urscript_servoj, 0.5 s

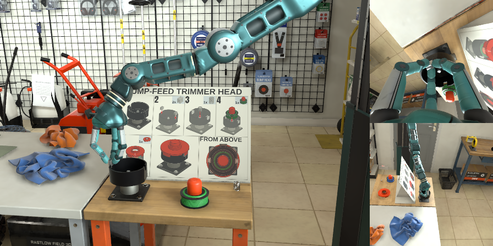R joints 1 51 29 28 -42 148, 694 43 957, 3 13 -99, -95 -32 -7, 8, tips 0 -14 152, 10 6 152, -11 6 152. Torso joints 812. Base. Camera 562 1108 1385, -7 -95 -30, -100 8 -2
servoj([0.0161, 0.8972, 0.4982, 0.4820, -0.7341, 2.5905])
rq_move(240)
set_thumb([0.000, -0.014, 0.152])
set_index([0.010, 0.006, 0.152])
set_middle([-0.011, 0.006, 0.152])
set_torso([0.812])
set_base([0.000, 0.000, 0.0000])

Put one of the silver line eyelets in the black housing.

servoj([0.0146, 0.8664, 0.5629, 0.4640, -0.7617, 2.6144])
rq_move(255)
set_thumb([-0.001, -0.008, 0.149])
set_index([0.009, 0.003, 0.152])
set_middle([-0.004, -0.002, 0.148])
set_base([0.000, 0.000, 0.0001])
